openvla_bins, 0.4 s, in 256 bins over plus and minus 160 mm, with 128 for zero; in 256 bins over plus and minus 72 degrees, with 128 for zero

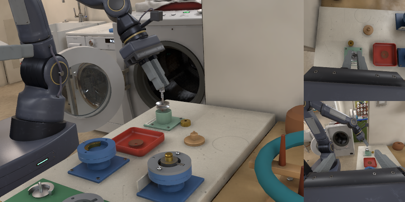R -254 -86 609, 46 -18 87, 89 11 -45, 110. L 23 -45 921, 49 87 -3, -60 31 -74, 13. Camera 368, -8 -94 -32

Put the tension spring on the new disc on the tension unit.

128 128 128 128 128 128 255 127 130 130 128 128 128 0
